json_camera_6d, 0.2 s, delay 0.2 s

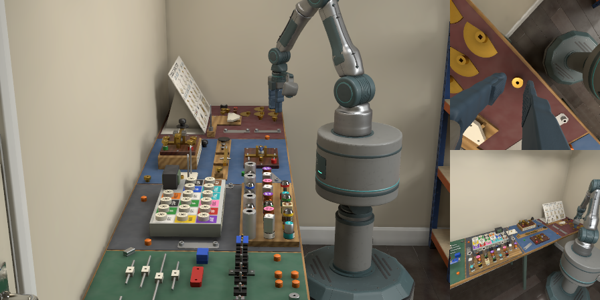R 240 -184 3061, 0 95 33, 47 29 -83, 35. Base. Camera 1626, -1 -95 -32
{"arm": {"position": [0.240, -0.184, 3.061], "rotation": [0.883, -0.153, 0.444, 0.469, 0.289, -0.834], "gripper": 0.035}, "base": [0.000, 0.000, 0.000]}

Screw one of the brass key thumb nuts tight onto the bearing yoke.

{"arm": {"position": [0.242, -0.158, 3.070], "rotation": [0.887, -0.151, 0.436, 0.462, 0.289, -0.839], "gripper": 0.030}, "base": [0.000, 0.000, 0.000]}
